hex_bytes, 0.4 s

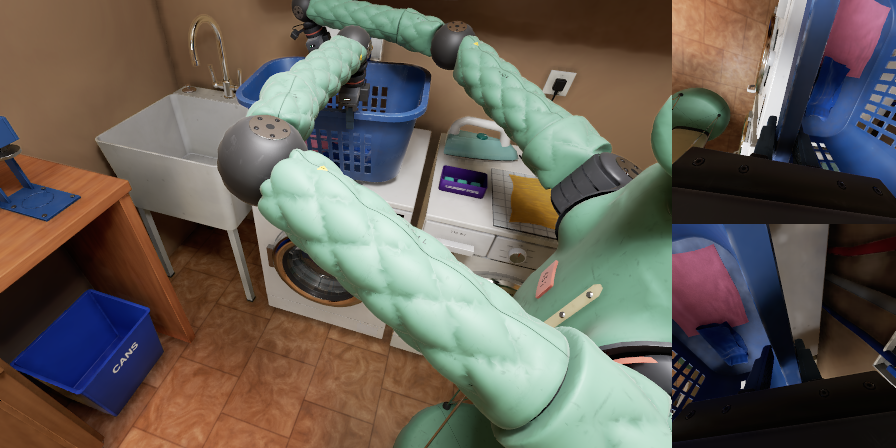R -15 433 1304, 36 93 7, 22 -16 96, 31. L 58 443 910, 5 98 19, 23 -20 95, 21. Camera 1549, 2 68 74, 100 -3 0

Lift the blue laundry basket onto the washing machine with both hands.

8427C68E77FF8017FDCDE7F07D38F68008017FDFF9
